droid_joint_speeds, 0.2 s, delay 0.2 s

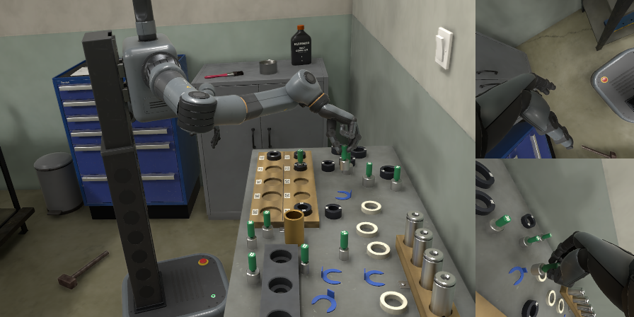R joints 10 85 -21 118 35 -73 47, 542 -474 999, -7 -42 -91, 98 -22 3, 9, tips 17 33 123, 25 59 125, 6 58 124, -14 43 56. L joints -32 18 -8 132 8 -100 8, 239 315 776, -62 9 -78, -78 -5 62, 96, tips 17 13 122, 29 -106 123, 6 -107 125, -18 -107 121. Torso joints 673. Base. Camera -12 -1564 1543, 19 89 -42, 97 -24 -8

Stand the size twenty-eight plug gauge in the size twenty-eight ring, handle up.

[-0.56, 0.22, 0.40, 0.14, 0.12, -0.34, 0.58, 1.00, 0.000, 0.000, 0.000, 0.000, 0.000, 0.000, 0.000, 0.000, 0.000, 0.000, 0.000, 0.000, 0.01, 0.00, 0.00, -0.01, 0.00, 0.00, 0.00, 0.00, 0.000, 0.000, 0.000, 0.000, 0.000, 0.000, 0.000, 0.000, 0.000, 0.000, 0.000, 0.000, 0.000, 0.000, 0.000, 0.00]
